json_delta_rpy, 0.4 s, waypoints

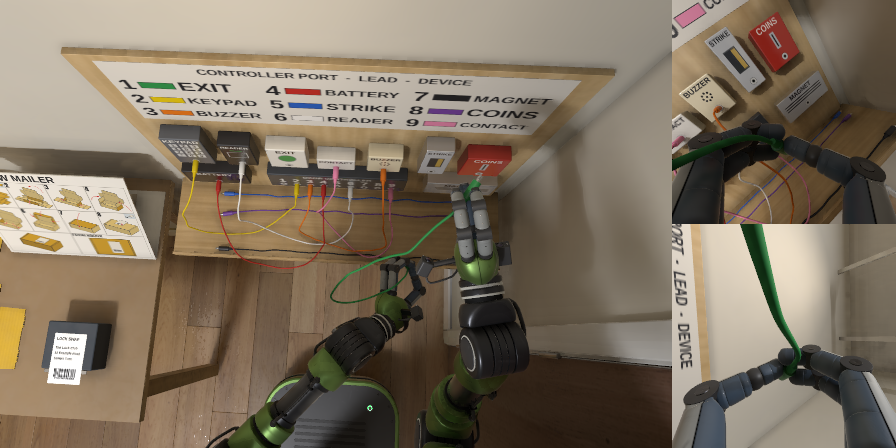R 589 -180 654, 68 29 67, -71 5 70, 0, tips 0 -8 128, 12 3 129, -12 11 129. L 555 -169 212, 93 -33 -13, -34 -69 -64, 0, tips 0 8 127, 12 -8 129, -12 -11 130. Base. Camera 394 -37 1268, 22 3 -98, 5 -100 -2

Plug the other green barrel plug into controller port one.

{"right": {"position": {"x": 4.3, "y": 66.9, "z": -88.7}, "rotation": {"roll": -4.4, "pitch": 7.7, "yaw": 2.6}, "thumb": {"thumb_x": 0.0, "thumb_y": 8.4, "thumb_z": -4.2}, "index": {"index_x": 0.0, "index_y": -1.8, "index_z": -1.5}, "middle": {"middle_x": 0.0, "middle_y": -18.8, "middle_z": -15.6}}, "left": {"position": {"x": 11.0, "y": 98.6, "z": -5.8}, "rotation": {"roll": 22.7, "pitch": -18.1, "yaw": -11.6}, "thumb": {"thumb_x": 0.0, "thumb_y": -9.5, "thumb_z": -5.5}, "index": {"index_x": 0.0, "index_y": 7.6, "index_z": -4.4}, "middle": {"middle_x": 0.0, "middle_y": 14.0, "middle_z": -10.0}}, "base": {"forward": 0.1, "left": 0.0, "turn_left": 0.0}}
